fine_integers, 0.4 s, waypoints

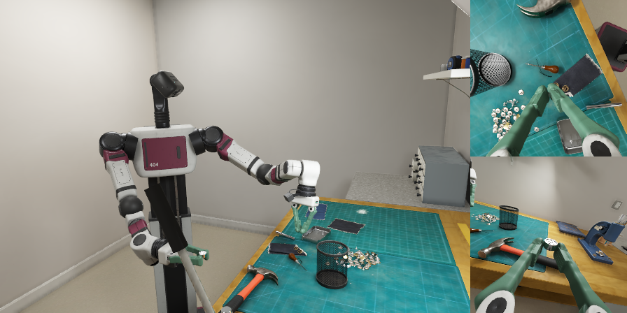R 624 73 124, 61 79 0, 79 -61 0, 20. L 504 440 108, 13 -19 -97, -80 -60 1, 1. Camera 1490 -12 600, -95 22 -21, 23 97 -4
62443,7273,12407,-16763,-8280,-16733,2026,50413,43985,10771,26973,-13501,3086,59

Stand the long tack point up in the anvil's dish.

62471,7264,12403,-16751,-8281,-16729,0,58839,32932,13299,27708,-12263,3219,0
